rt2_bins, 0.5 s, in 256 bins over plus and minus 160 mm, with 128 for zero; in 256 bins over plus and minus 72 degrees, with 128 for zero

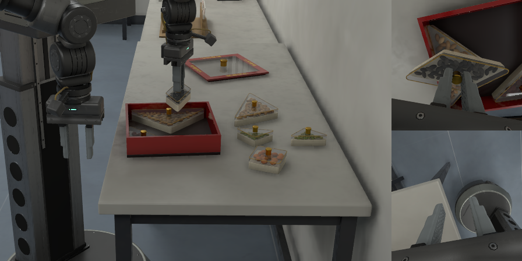R 426 -323 112, 0 0 -100, -81 -59 0, 38. L 339 118 122, 0 1 -100, 35 -94 -1, 15. Base. Camera 1353 -1123 691, -56 73 -40, 79 62 2

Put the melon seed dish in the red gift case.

0 128 128 128 128 128 128 167 95 57 118 128 128 165 235 128 128 128
